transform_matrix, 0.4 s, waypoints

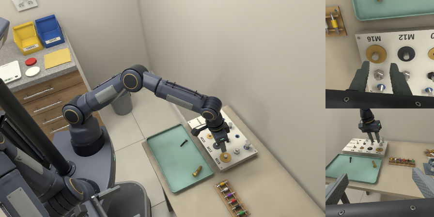R 296 -270 263, 80 49 -34, 54 -84 6, 110. L 666 -9 100, 20 -13 -97, -14 98 -16, 35. Base. Camera 471 -577 1023, -3 66 -75, 99 -8 -11
right matrix: 0.256 0.543 0.800 0.296 0.235 -0.837 0.494 -0.270 0.938 0.061 -0.342 0.263; gripper: 0.110
left matrix: -0.969 -0.135 0.205 0.666 -0.165 0.977 -0.135 -0.009 -0.182 -0.164 -0.970 0.100; gripper: 0.035
base: 0.000 0.000 0.000

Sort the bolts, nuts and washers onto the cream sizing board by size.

right matrix: 0.255 0.543 0.800 0.296 0.236 -0.837 0.493 -0.270 0.938 0.063 -0.341 0.263
left matrix: -0.910 -0.383 -0.159 0.606 -0.341 0.909 -0.238 0.012 0.236 -0.162 -0.958 0.087
